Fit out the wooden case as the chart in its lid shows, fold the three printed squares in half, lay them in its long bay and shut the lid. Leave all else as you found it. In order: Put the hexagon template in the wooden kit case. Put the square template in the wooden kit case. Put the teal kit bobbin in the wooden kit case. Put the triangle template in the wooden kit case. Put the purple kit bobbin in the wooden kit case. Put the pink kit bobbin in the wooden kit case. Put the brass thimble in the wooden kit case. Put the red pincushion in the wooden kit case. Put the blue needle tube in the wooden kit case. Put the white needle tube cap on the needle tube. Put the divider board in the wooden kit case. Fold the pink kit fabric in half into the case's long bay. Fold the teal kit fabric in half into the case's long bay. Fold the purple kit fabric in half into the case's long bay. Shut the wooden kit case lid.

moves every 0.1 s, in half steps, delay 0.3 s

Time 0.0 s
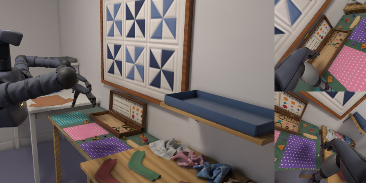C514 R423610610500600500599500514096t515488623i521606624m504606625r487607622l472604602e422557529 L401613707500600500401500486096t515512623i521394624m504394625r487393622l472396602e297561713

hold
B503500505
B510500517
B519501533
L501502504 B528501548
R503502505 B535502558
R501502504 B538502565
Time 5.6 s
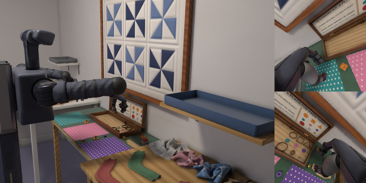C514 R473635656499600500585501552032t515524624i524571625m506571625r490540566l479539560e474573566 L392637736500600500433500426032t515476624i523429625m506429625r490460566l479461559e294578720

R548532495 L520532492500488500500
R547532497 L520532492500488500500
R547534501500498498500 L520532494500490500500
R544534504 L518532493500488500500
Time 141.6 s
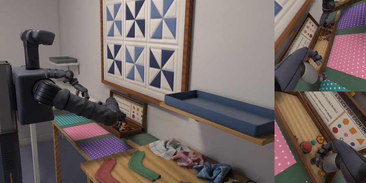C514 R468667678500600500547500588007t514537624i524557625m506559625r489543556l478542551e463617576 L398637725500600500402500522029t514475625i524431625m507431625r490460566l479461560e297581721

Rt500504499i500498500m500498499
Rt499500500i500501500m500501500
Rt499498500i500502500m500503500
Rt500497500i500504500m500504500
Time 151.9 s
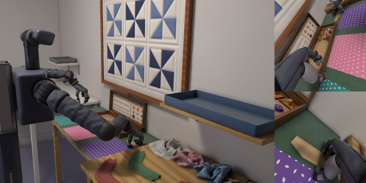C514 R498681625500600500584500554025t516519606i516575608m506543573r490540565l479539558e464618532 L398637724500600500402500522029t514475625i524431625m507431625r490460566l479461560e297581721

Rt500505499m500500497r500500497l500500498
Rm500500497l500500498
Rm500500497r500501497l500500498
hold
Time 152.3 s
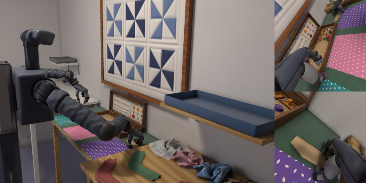C514 R498681625500600500584500554025t516519606i517575608m506543568r490540561l479540554e464618532 L398637724500600500402500522029t514475625i524431625m507431625r490460566l479461560e297581721

Rm500501497r500501498l500501499
hold
hold
R500494500m500501499r500501499l500501499
R500486500
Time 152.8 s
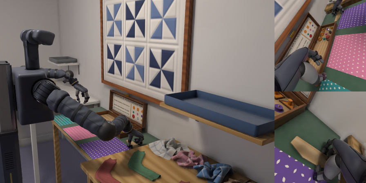C514 R498681625500600500584500554026t516519606i517575608m506544564r490541557l479540552e464618532 L398637724500600500402500522029t514475625i524431625m507431625r490460566l479461560e297581721

R502480500
R500480500r499502499
R500482500
R500484500
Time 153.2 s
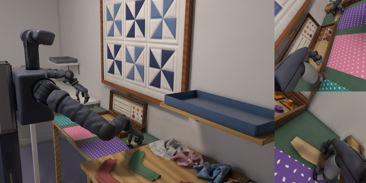C514 R498681625500600500584500554026t516519607i517575608m506545563r490542557l478541551e464618532 L398637724500600500402500522029t514475625i524431625m507431625r490460566l479461560e297581721

R500490500
hold
R500498500
hold
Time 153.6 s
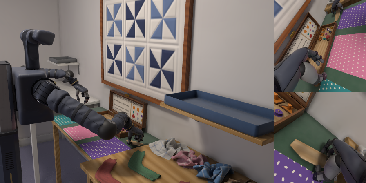C514 R498677625500600500584500554026t516519607i517575608m506545562r490543556l478542551e465616532 L398637724500600500402500522029t514475625i524431625m507431625r490460566l479461560e297581721

L502500498t501498500
R500498500498502502500 L511500486498498498500t501494499i499502500m500503499l500500499
R502498500497504506500 L522502472499494494500t500499500m500502500l500499500
R502498500496506509500 L533506457498492489500l500499500
R502498500496506511500 L543506447496490487500l500500501
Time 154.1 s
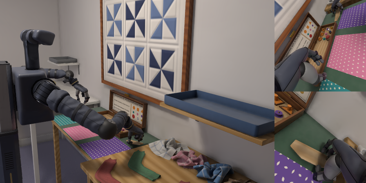C514 R498676625500600500584500554026t516519607i517575608m506545562r489543556l478542551e465616532 L398637724501600500402501522028t515474625i524431625m507431625r490460566l479461560e297581722

R502496502495506513500 L546506442496488487500t500501500
R502496502495508513500 L546508442496488487500
R500496502496508511500 L548508442496490487500
R502498500496508511500 L548506442498490487500
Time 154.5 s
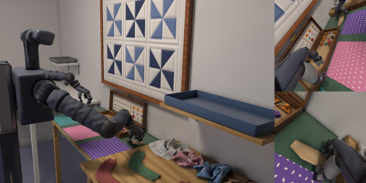C514 R498675625494600498586507551026t516519607i517575608m506545562r489543556l478542551e466616534 L405638716507600498402507516026t515473625i523433625m507433625r490460566l479461560e299584723

R502498500495508513500 L546506442498488487500
R502496502495506513500 L546508442496488487500
R502496502496506511500 L546508442496488487500
R502496502496508511500 L546506444497488485500
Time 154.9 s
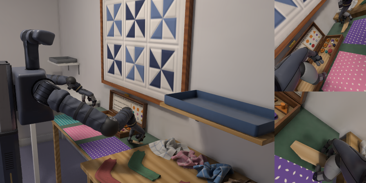C514 R498675625483598495588518544026t516519607i517575608m506545562r489543556l478542551e467615537 L417639701518598497402518507026t515474624i523433625m507433625r490460566l479461560e306592725

R500496500496508511500 L546506444497488485500
R500498500496508511500 L546506442496490487500
R502498500495508513500 L546506442498490487500
R502496502495506513500 L548508442498488487500e562570473
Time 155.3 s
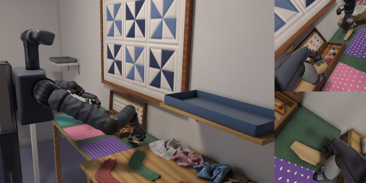C514 R498674625473596493588527539026t516519607i517575608m506545562r489543556l478542551e467615541 L428641688528596496404528497026t515474624i523433625m507433625r490460566l479461560e317605725

R502496502496506511500 L546508442496488487500
R502498500496508511500 L546508442498490487500
R502498500496508511500 L546510442498488487500
R500498502493506513500 L547512444497488485500
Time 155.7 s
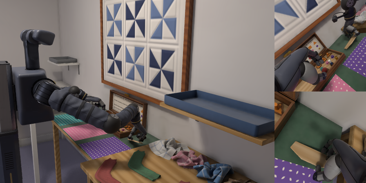C514 R498673625465593492587536534026t516519607i517575608m506545562r489543556l478542551e468614544 L437642677536593496407536490026t515474624i523433625m507433625r490460566l479461560e330621720

R502498500493506513500 L549512444497488485500
R502496500496508511500 L549516446497488485500e549552438
R502496500496508511500 L549518446497488485500
R500496500496508511500e505490517 L551520449497486485500
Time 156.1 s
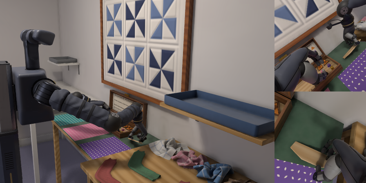C514 R498673626454588490584547527026t516519607i517575608m506545562r489543556l478542551e469614548 L449645663547588498413546480026t515474624i523433625m507433625r490460566l479461560e343636709

R500498502495506513500 L550522451497486485500
R500498500495506513500 L551522449497488483500
R502498500496508511500 L551520449497488483500e532530427
R502496502496508511500 L550520451497486485500e534522427
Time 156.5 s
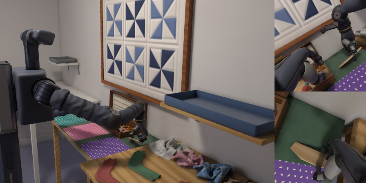C514 R498672626446584491581555520026t516519607i517575608m506545562r489543556l478542551e469612552 L460648651556583501421554470026t515474624i523433625m507433625r490460566l479461560e352646694

R500498502496508511500 L552524451495486483500e533518425
R500498500496506511500 L552524453495486483500e532514427
R500498500496506511500 L550528465498490489500
R502498500496506511500 L545530476499494494500
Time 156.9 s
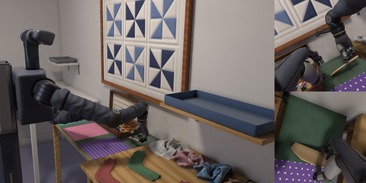C514 R498671626438578492576563514026t516519607i517575608m506545562r489543556l478542551e469612556 L472653640565576505431561461026t515474624i523433625m507433625r490460566l479461560e360653677

R502498502497504507500 L534528490
R500498502497502504500 L520520500
R498498500500502502500 L510510502
hold
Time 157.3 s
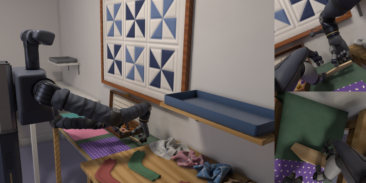C514 R498671626431572492572569509026t516519607i517575608m506545562r489543556l478542551e469611560 L482658634570571508439565456026t515474624i523433625m507433625r490460566l479461560e367655664

hold
hold
L504504503
L508510502
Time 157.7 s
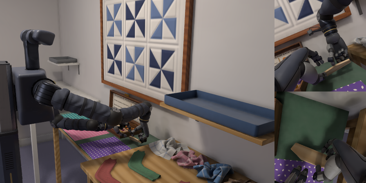C514 R498670626430571493570571508026t516519607i517575608m506545562r489543556l478542551e469611561 L485661633570571508439566455026t515474624i523433625m507433625r490460566l479461560e368654662

L512514500500500502500
L514518501
L514518501e516492503
R500500500 L514518501e518488510
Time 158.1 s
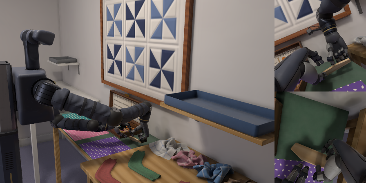C514 R498670626430571493570571508026t516519607i517575608m506545562r489543556l478542551e469611561 L486663633570571508439566455026t515474624i523433625m507433625r490460566l479461560e369654662

L516518503e519488508
L516516501e519490506
L510512500e517490507
L506506501e513490509
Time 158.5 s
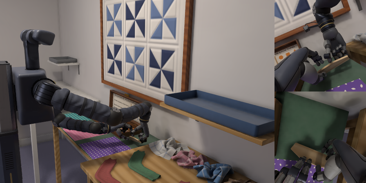C514 R498670626430571493570571508026t516519607i517575608m506545562r489543556l478542551e469611561 L489667634570571508439565455026t515474624i523433625m507433625r490460566l479461560e372652663

L504504503
hold
hold
hold
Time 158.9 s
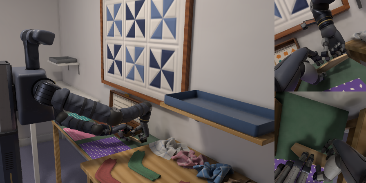C514 R498670626430571493570571508026t516519607i517575608m506545562r489543556l478542551e469611561 L492669634570571508439565455026t515474624i523433625m507433625r490460566l479461560e375650664

Lt500495500i500504500m500505500
hold
Lt500495500i500504500m500505500
Lt500496500i500504500m500505500
Lt500496500i500504500m500505500
Lt500496500i500504500m500506500
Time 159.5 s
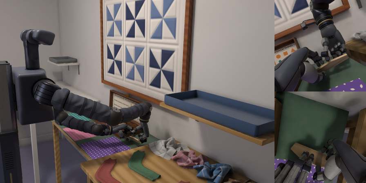C514 R498670626430571493570571508026t516519607i517575608m506545562r489543556l478542551e469611561 L492669634570571508439565455021t515471624i523435625m507435625r490460566l479461560e376650664

Lt500495500i500504500m500506500
Lt500495500i500504500m500506500
Lt500495500i500505500m500501500
Lt500500499i500505500
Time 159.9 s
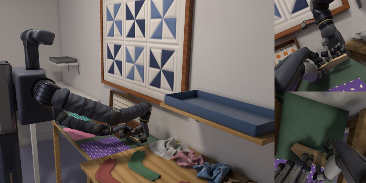C514 R498670626430571493570571508026t516519607i517575608m506545562r489543556l478542551e469611561 L492669634570571508439565455010t515466624i523440625m507442626r490460566l479461560e375650664

Li500505500
Lt500492498i500502499m499505498l500500499
Lt501485496i499504498m499508497r500499498l500500497
Lt502479493i498507496m499510495r500500497l501500497
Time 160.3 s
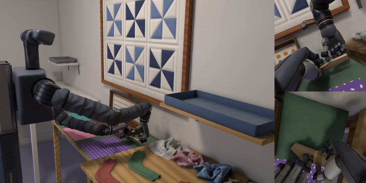C514 R498670626430571493570571508026t516519607i517575608m506545562r489543556l478542551e469611561 L492669634570571508439565455004t515463625i524445626m507444626r490460566l479461560e375650664

Li498508496m499510495r500500497
Lr500500497l501499497
Lr500500497
Lr500500497l500500498
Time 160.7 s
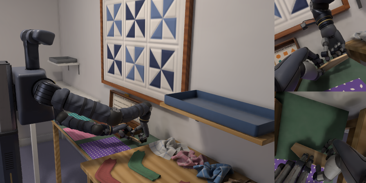C514 R498670626430571493570571508026t516519607i517575608m506545562r489543556l478542551e469611561 L492669634570571508439565455002t515462625i524445626m506445626r490459565l478461558e375650664

Lr500500497l500500498
Rt500502499i500497499
Rt500500501i500499500 Lr500499497l500499498
Rt499498500i500502500
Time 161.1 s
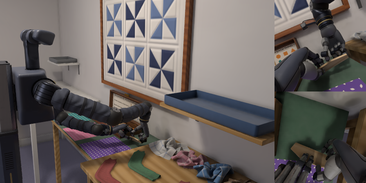C514 R498670626430571493570571508026t516519607i517575608m506545562r489543556l478542551e469611561 L492669634570571508439565455001t515461624i524446625m506446626r490460560l479460555e376650664

Rt499497501i500503500
Rt499494504i499507504m500499502r500499501l500499501 Lr500499499l500499499
Rt500494505i499506505m500499505
Rt500496504i499504504m500500506r500498506l501498505
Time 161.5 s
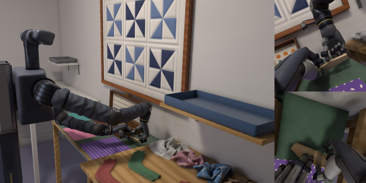C514 R498670626430571493570571508028t516518607i517575608m506545562r489543556l478542551e469611561 L492669634570571508439565455001t515461624i524446625m506446626r490459557l478459552e376650664

Rm500500506r500499504l501499504 Lr499499499
Rm500500506r500498507
Rm500499505r500499505l500500502
R504496501
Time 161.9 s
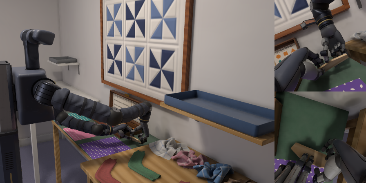C514 R498670626430571493570571508037t515512612i515582613m506544567r490542558l478540553e469611561 L492669634570571508439565455001t515461624i524446625m506446626r490458556l478458551e376650664

R512488500r500500502l500500502
R520476502
R526466503l501500502
R524460503501496496500
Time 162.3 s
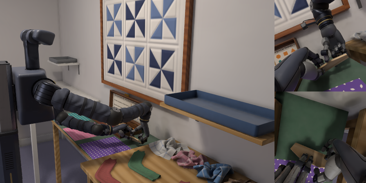C514 R498670626430571493570571508036t515512612i515582613m506544574r490540565l478539557e469611561 L492669634570571508439565455001t515461624i524446625m506446626r490458556l478458551e376650664

R516454499502490488500
R511450494503486482500l500500501
R507450493503484482500
R505452493503486482500 L493492503502502502500
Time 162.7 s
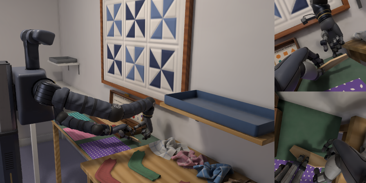C514 R503662627432572492572569510036t515512612i515582613m506544574r490540566l479539559e471607564 L492669634570571508439565455001t515461624i524446625m506446626r490458556l478458551e375650664

R505454495503486484500 L484480511503508505500
R503462494502488488500 L473464521505512507500
R501474496502492490500 L464452530504518509500
R500484498501496494500 L459446535506522509500e475480585
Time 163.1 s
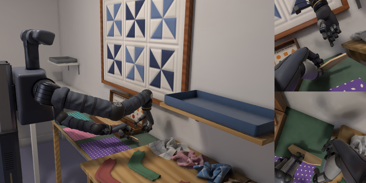C514 R506652625444581487579558520036t515512612i515582613m506544574r490540566l478539560e472603558 L491668634569572507437565457001t515461624i524445625m506446626r490458556l478458551e375650665

R500494500500498498500 L458448541508522510500e478468592
L463458542508524512500
L474472540510526514500
L480482541510528514500
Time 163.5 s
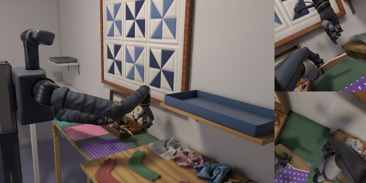C514 R506647624450585485581553524036t515512612i515582613m506544574r490540566l478539560e473601554 L483658641565576502428562469001t515461624i524445625m506446626r490458556l478458551e370648679

L483488544510530514500
L485492546509530516500
L485492546509528516500i498509496r500499500
R496498499502496498500 L485494546510528514500
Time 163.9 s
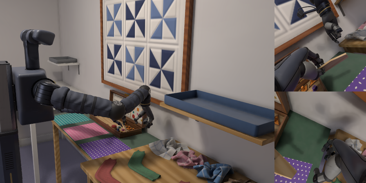C514 R506647624450585485581553525036t515512612i515582613m506544574r490540566l478539560e473601554 L477652650557582495418556489001t515461624i524445625m506446626r490458556l478458551e367638698

R488496498505492497500 L485494546510530514500
R478492496507486493500e501498472 L485492548509530516500
R468490496508478491500e501496464 L485492548509528516500
R465490493510476490500 L485494544510528514500e512382535
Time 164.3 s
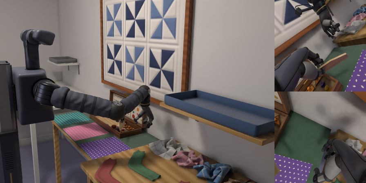C514 R506647624451586484581552527036t515512612i515582613m506544574r490540566l478539560e473601554 L473651660546588491412547512001t515461624i524446625m506446626r490457556l478458551e364622713

R467490494510478490500 L487496538510528514500
R471492494510480492500 L488494539508524514500
R474494497507482495500 L489494535506518511500
R480494498507486495500 L494494531507514507500
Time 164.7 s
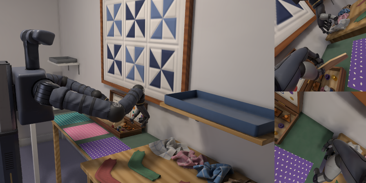C514 R499645623460590483579544543036t515512612i515582613m506544574r490540566l478539560e473601546 L470650669534593489413535535001t515461624i524445625m506446626r490457556l478458551e365599723

R482494497505488495500 L495496526507514507500e500490502
R478494496505486495500 L491496525504516509500e487522506
R470492496510480492500 L488496532506522513500
R466490496510476490500 L486494542510528514500
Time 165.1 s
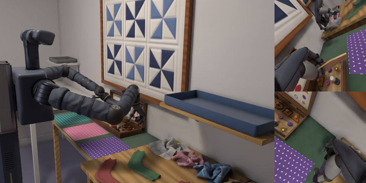C514 R495644622467593484575537555036t515512612i515582613m506544574r490540566l478539560e472602540 L468649677526596491417527548001t515461624i524445625m506446626r490457556l478458551e369579724

R465488493510476490500 L485492544510530514500
R463490493512476490500 L483494544510530514500
R465490493512474490500 L486496542510530514500
R465490493510474490500 L490496543511528514500
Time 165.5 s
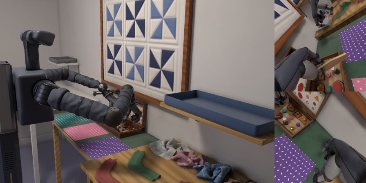C514 R488642622476596485568528568036t515512612i515582613m506544574r490540566l478539560e471602534 L465648685516599493424517563001t515461624i524445625m506446626r490457556l478458551e366585724

R462492495510476490500 L496500544511528514500
R465492493512476490500 L503508545508522512500
R465490493512474490500 L514520552503512507500
R465490493510476492500 L522534555e539518475
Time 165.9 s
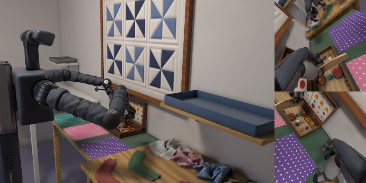C514 R481640620487599489555516582036t515512612i515582613m506544574r490540566l478539560e469603527 L462647695504600498439504579001t515461624i524445625m506446626r490457556l478458551e369586723

R467490494510478492500 L523544547
R473492495510480492500 L518546532
R480496496505486495500 L510538512
R488498498503492496500 L504524503
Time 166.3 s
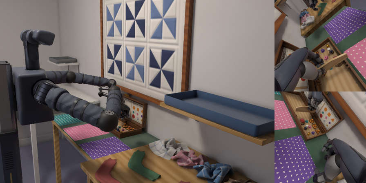C514 R474638619495600495542507591036t515512612i515582613m506544574r490540566l478539560e466602520 L464652705499600500446500584001t515461624i524445625m506446626r490457556l478458551e378589718

R494498499502496498500 L500512502
hold
hold
hold
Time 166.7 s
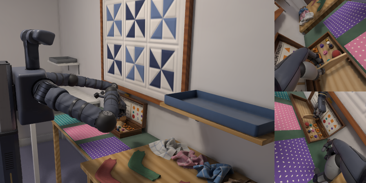C514 R470637619500600500531500595036t515512612i515582613m506544574r490540566l478539560e465602517 L467660709499600500446500584001t515461624i524445625m506446626r490457556l478458551e383594714

L500500500502500498500
L500502500501500496500
R498500500 L498502500501502494500
L498504500
L500502500500502498500
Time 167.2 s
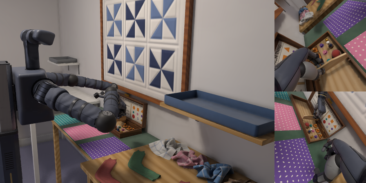C514 R470637619500600500531500595036t515512612i515582613m506544574r490540566l478539560e465602516 L467660709500600501446499584001t515461624i524445625m506446626r490457556l478458551e382594714

L500500500
hold
R500500500
hold
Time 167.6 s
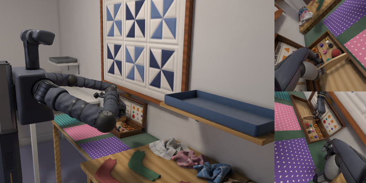C514 R469637619500600500531500595036t515512612i515582613m506544574r490540566l478539560e465602516 L467661709503600501447501585001t515461624i524445625m506446626r490457556l478458551e381595715

L500502500
L502506500
L500508500
L500508500t501482494i498510497
L500508500
L500508500
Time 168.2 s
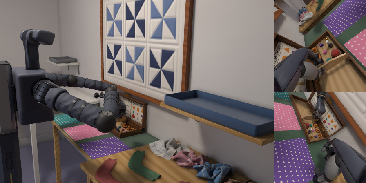C514 R470637619500600500531500595036t515512612i515582613m506544574r490540566l478539560e465602516 L467661709503600501447501585001t515461624i524445625m506446626r490457556l478458551e381595715

L500508500
L500508500
L500508500
L500508500
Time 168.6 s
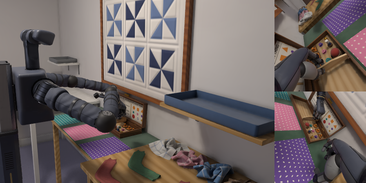C514 R470637619500600500531500595036t515512612i515582613m506544574r490540566l478539560e465602516 L467664709503600501447501585001t515461625i524446626m506446626r490457556l478458551e382596714

L500508500i497510495
L500508500
L500508500
L500508500
